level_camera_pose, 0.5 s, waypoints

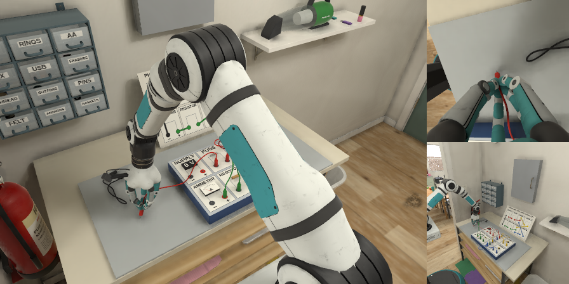R -207 750 617, -10 98 -16, 51 19 84, 2, tips 0 -6 149, 12 -2 148, 5 10 148, -5 9 149, -8 0 146. Base. Camera 811, 1 63 77, 100 -1 0
R448688404490598484551519584002t500500500i500500500m500500500r500500500l500500500 B500500500

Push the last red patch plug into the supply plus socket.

R446688401498600497552504586000t500491497i494500497m495487492r499492495l504496499
